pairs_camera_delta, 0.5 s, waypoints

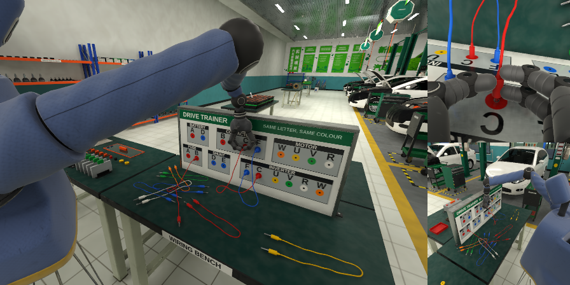R 154 37 1024, 13 91 38, -88 -7 47, 4, tips 0 -14 160, 15 10 160, -15 13 162. Base. Camera 642, 1 -94 -34

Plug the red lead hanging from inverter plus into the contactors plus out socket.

position x=+12 y=-7 z=+18 rotation rx=+0.4 ry=+0.1 rz=-0.3 grip=-4 thumb thumb_x=+0 thumb_y=+21 thumb_z=-15 index index_x=+0 index_y=-16 index_z=-10 middle middle_x=+0 middle_y=-20 middle_z=-12 | base forward=+0 left=+0 turn_left=+0.0
